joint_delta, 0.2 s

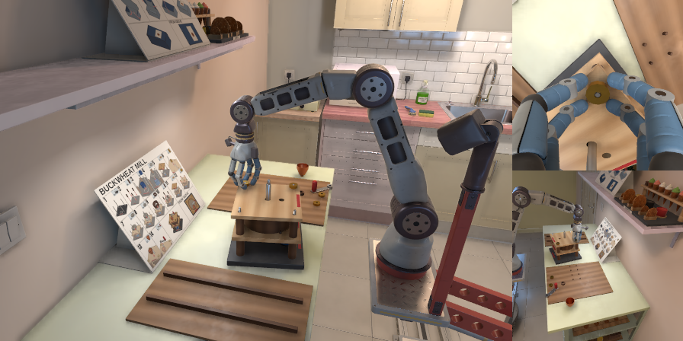R joints -1 20 91 0 70 119, 849 11 197, -1 0 -100, -47 -88 0, 21, tips 18 -18 146, 18 19 146, -18 18 146, -18 -21 147. Torso joints 338. Base. Camera 552 1035 746, 22 -88 -43, -97 -25 1

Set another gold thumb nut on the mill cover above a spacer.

R503491485500524478501t500499500i500500500m500501500r500502500 B500500500
